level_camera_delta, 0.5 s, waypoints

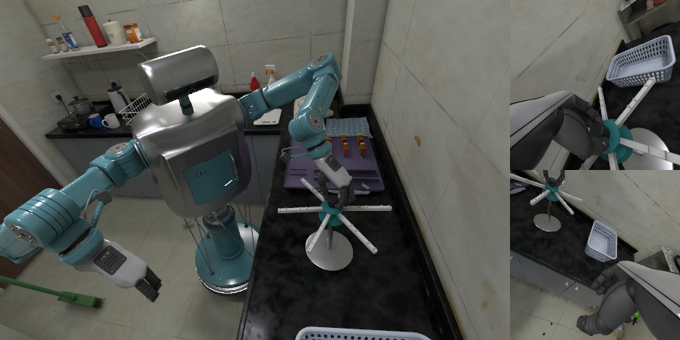R -306 453 236, -21 97 15, 86 26 -43, 52, tips 15 14 124, 21 80 125, 4 80 125. L 150 509 462, 0 100 1, -69 0 72, 24, tips 16 -27 124, 23 -66 126, 6 -67 125. Base. Camera 766, -9 62 78, 99 14 0

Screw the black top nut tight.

R500500500500500500501t500500500i500500500m500500500 L501499499499550499486t500491498i499505499m500503499 B500500500
